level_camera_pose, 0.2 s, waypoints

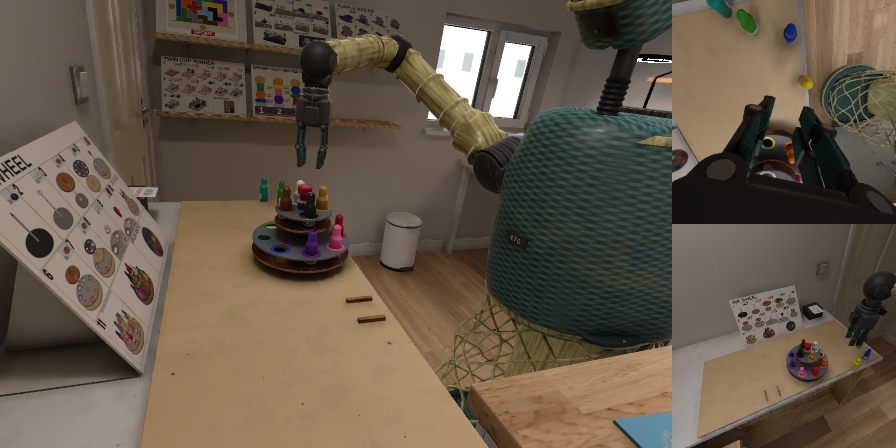R -43 215 951, 0 100 -1, 99 0 -14, 35. Camera 1282, 4 38 93, 100 -9 0
R489554488500600499599500486035

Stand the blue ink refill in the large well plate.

R488557502500600499597500476035
